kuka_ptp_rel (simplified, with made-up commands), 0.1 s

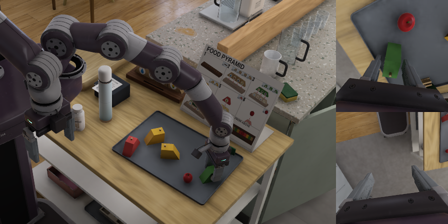R joints -22 -5 21 110 0 54 22, 342 -72 432, 0 0 -100, 0 100 0, 94. L joints 32 83 15 44 0 38 31, 489 457 36, 0 0 -100, -89 45 0, 51. Torso joints 771. Base. Camera 1055 -531 1284, -47 59 -66, 74 67 7

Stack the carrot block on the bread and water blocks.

L: PTP_REL {A1 -0.03, A2 0.02, A3 -0.06, A4 -0.05, A5 0.01, A6 0.14, A7 0.02}
L: GRIP(26.5)
